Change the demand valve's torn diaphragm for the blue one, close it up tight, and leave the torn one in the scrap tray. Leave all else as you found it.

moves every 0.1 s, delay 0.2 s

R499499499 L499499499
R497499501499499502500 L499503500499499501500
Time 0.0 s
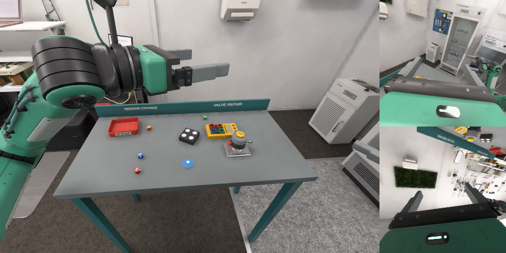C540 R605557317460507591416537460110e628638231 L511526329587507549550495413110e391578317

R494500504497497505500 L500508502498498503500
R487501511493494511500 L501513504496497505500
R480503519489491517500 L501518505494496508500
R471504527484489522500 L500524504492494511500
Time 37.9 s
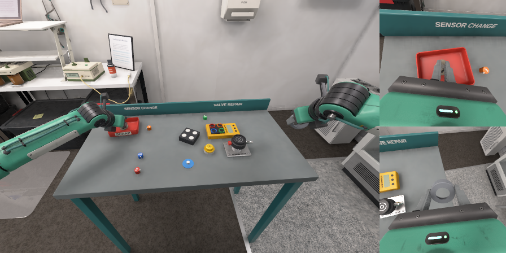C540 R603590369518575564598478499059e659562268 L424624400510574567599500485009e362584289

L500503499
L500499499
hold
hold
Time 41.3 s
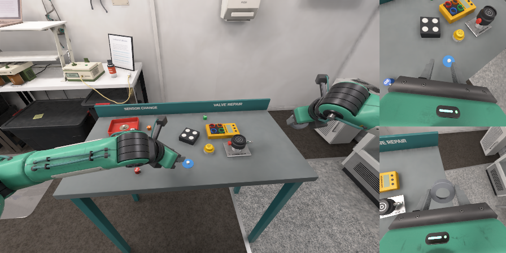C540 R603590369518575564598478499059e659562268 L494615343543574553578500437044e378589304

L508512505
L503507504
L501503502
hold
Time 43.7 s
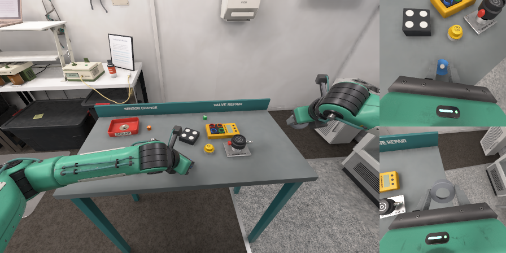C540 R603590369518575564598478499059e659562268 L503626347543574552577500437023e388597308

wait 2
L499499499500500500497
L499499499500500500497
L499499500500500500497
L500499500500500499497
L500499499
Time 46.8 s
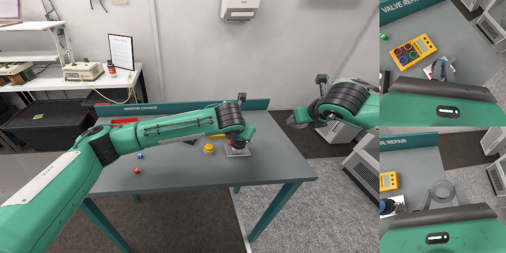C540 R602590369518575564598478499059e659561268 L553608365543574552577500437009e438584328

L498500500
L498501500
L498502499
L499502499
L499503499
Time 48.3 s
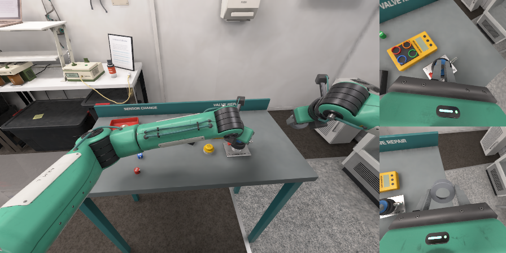C540 R603590369518575564598478499059e659562268 L553611365543574552577500437009e438586328

hold
L499499499500500500513
hold
L499498499
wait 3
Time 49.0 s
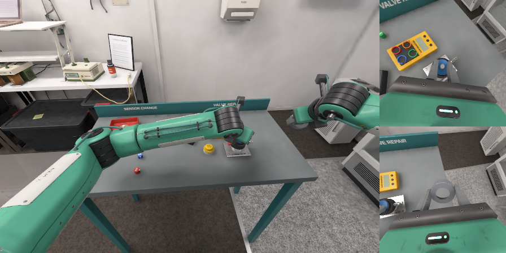C540 R603590369518575564598478499059e659561268 L553611365543574552577500437022e438586328

L499491499
L498484498
L495481497
L489483497500500500540
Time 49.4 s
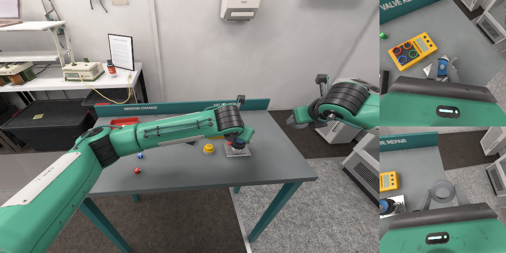C540 R603590369518575564598478499059e659561268 L553609365543574552577500437022e438585328

L479492495500500500540
L470501493500500500540
L461511491500500500521
L456516489
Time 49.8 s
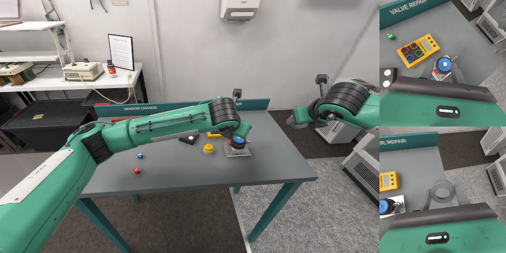C540 R602590369518575564598478499059e658561268 L547604364543574552577500437053e434582328

L457519489
L461519491
L468518492
L475515494
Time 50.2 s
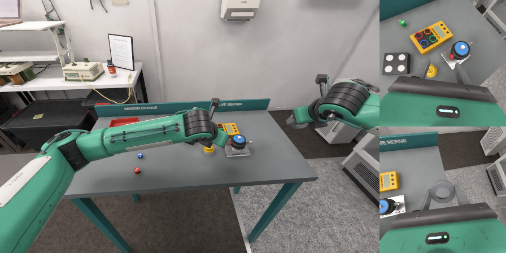C540 R603590369518575564598478499059e659562268 L530611360543574552577500437064e417586325

L482510495
L488506497
L493504498
L496502498
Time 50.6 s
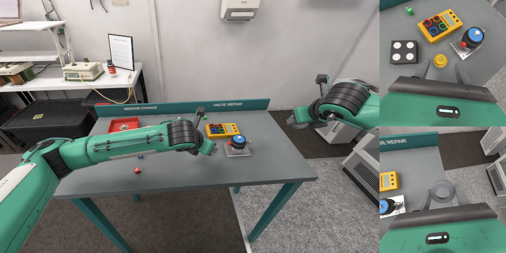C540 R603590369518575564598478499059e659562268 L520616358543574552577500437064e406590320

hold
L498499499
hold
hold
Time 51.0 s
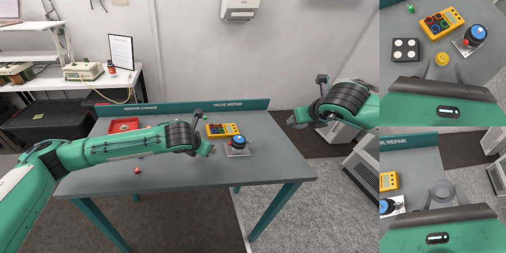C540 R603590369518575564598478499059e659562268 L519617358543574552577500437064e404591319

L502503502
L505508505
L507512508
L508514510501499500500
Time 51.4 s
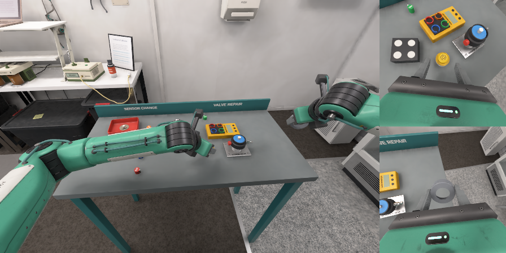C540 R603590369518575564598478499059e659562268 L520618358543574552577500436064e404591319

L507512508
L505509506
L503505504
L502504502
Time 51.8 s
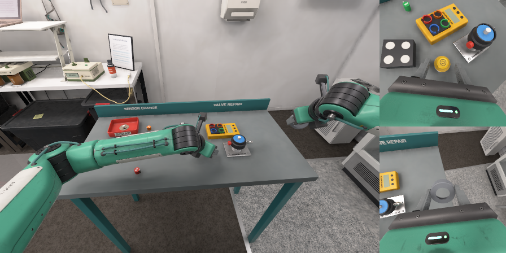C540 R603590369518575564598478499059e659562268 L523624362542574552578500437064e408593320

L501502501
hold
hold
L499498499500500500472
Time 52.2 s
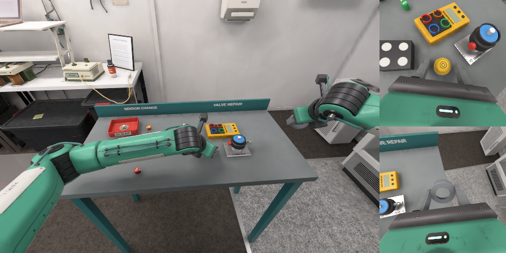C540 R603590369518575564598478499059e659561268 L524626364542574553578500437064e409594320

hold
L499499499
hold
hold
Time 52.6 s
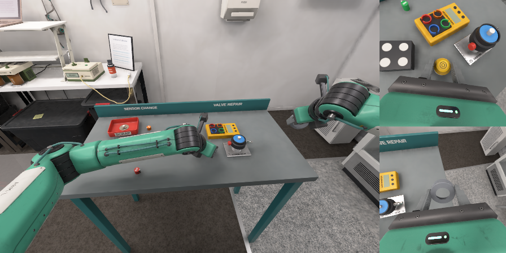C540 R603590369518575564598478499059e659562268 L524626364542574552578500437043e409594320

hold
L499492499500500500490e501501500
L499483499
L501471498
L505462499
L515460499
L525464500
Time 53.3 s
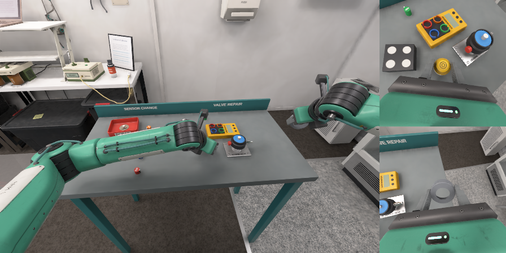C540 R603590369518575564598478499059e659561268 L524620364542574552578500437043e410592321

L537470501
L544476502
L543484502
L537491501
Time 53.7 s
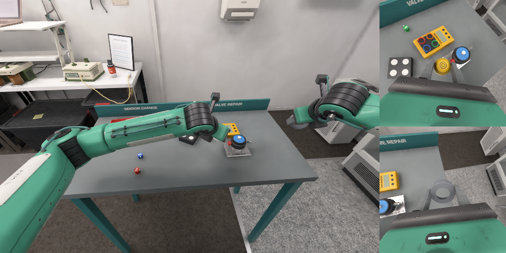C540 R603590369518575564598478499059e659562268 L532606364542574552578500437043e421583326

L527500501
L519509500
L510513500
L503513499
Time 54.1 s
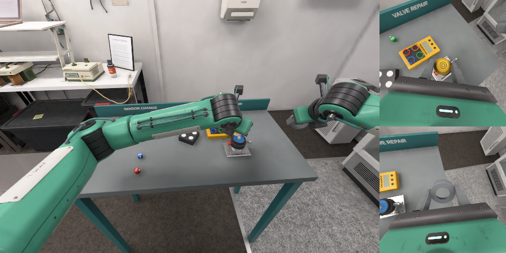C540 R603590369518575564598478499059e659562268 L549601365542574552578500437043e436580329

L499509499
L498505499
hold
hold
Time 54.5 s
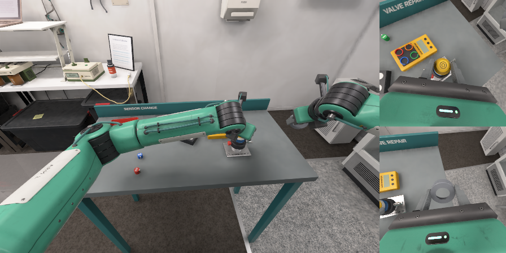C540 R602590369518575564598478499059e659561268 L553607365542574552578500437043e438582328

hold
L499499499
L499500499
L499502499
L499503499
L499503499
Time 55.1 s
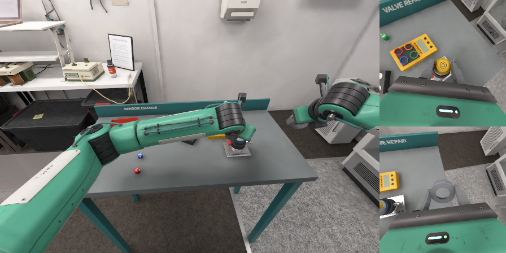C540 R603590369518575564598478499059e659562268 L553608365542574553578500437043e438583328

L499503499
L499503499
L499503499
L499502498
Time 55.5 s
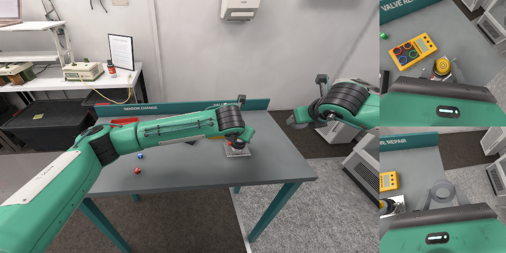C540 R603590369518575564598478499059e659562268 L553609365542574553578500437043e438584328

L499499499
hold
hold
hold
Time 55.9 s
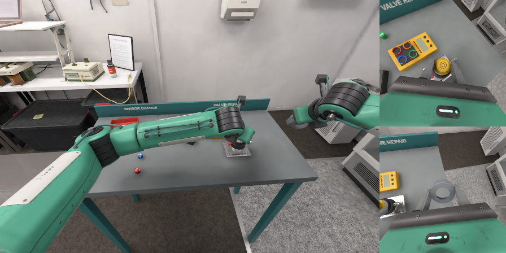C540 R603590369518575564598478499059e659561268 L553610366542574553578500437043e438584328

hold
hold
L499499498500500500521
hold
L499498499
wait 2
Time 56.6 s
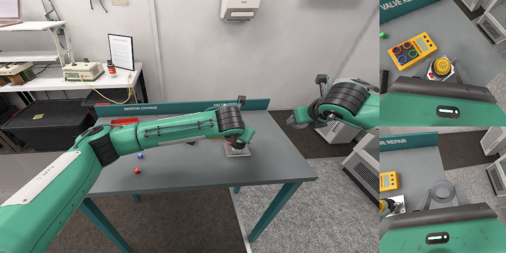C540 R603590369518575564598478499059e659561268 L553610365542574553578500437061e438584328

hold
L497493495
R498499499 L493485491
R491499498498499500500 L486476485
R481500498494497499500 L480471480
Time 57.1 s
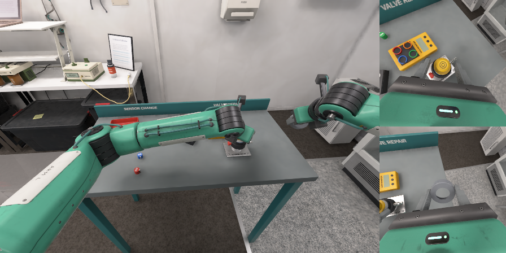C540 R602590369518575564598478499059e659561268 L553609365542574552578500437064e438583328

R467501498488494499500 L471472474
R456502498482491499500 L464477471
R451503497478489499500 L460482470
R451503495475487500500 L459485470
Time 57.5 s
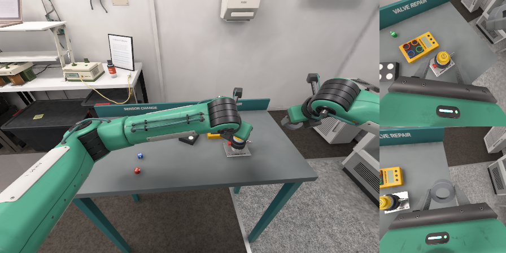C540 R595591369516580558597477505059e656561275 L545599357542574553578500437064e431579329

R452502494475486501500 L462487472
R452502494475485502500 L466488474
R451502495478486503500 L472491478
R450502496481488504500e464498538 L477493482e480502495
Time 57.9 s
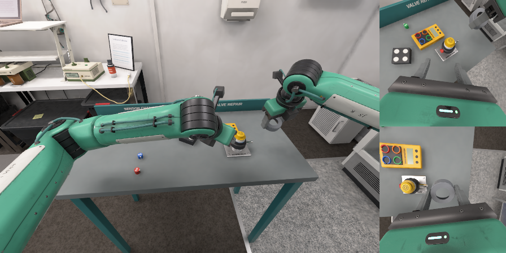C540 R578592367509594533595482526059e644560295 L531592347542574553578500437064e417576327

R457506497487492503500 L483495487
R467512498493496502500 L489496491
R481519498 L495497495
R491522499
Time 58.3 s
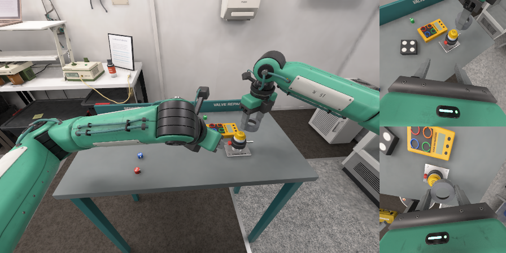C540 R556594365501600502588498548059e630559310 L519589338542574553578500437064e409576324

R498519499
R499514499
R500507499
R500504499
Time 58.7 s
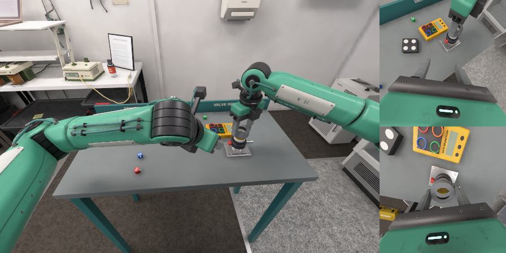C540 R551602365500600500587500549059e627563312 L518588337542574552578500437064e408575324

hold
hold
hold
hold
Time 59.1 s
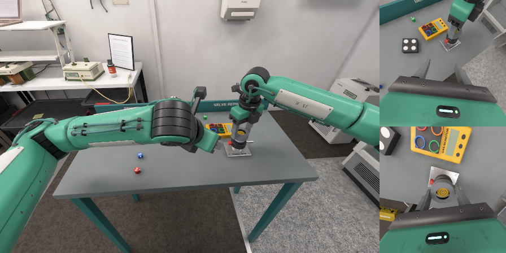C540 R551605365500600500587500549059e627564312 L518588337542574552578500437064e408575324

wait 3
R500500499
R500501499
R500503499
R499504499
R499504499
R499504498
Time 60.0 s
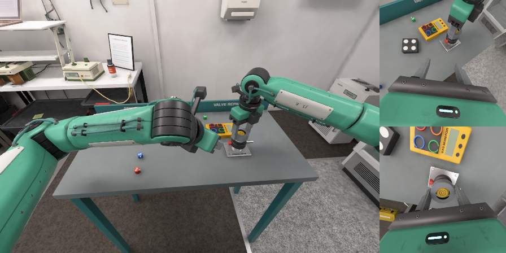C540 R551606365500600501587500549059e627564312 L518588337542574552578500437064e408575324

R499504498
R499503499
R499502499
hold
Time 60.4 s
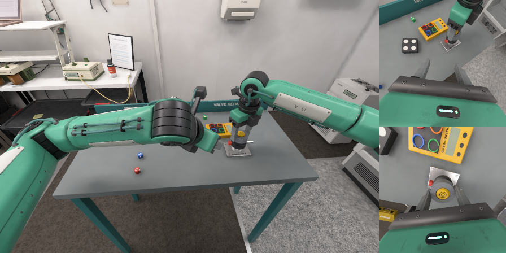C540 R551608365500600501587500549059e627565311 L518588337542574552578500437064e408575324

hold
R500501499500514500500
R500501499500530500500
R499501499499544500500
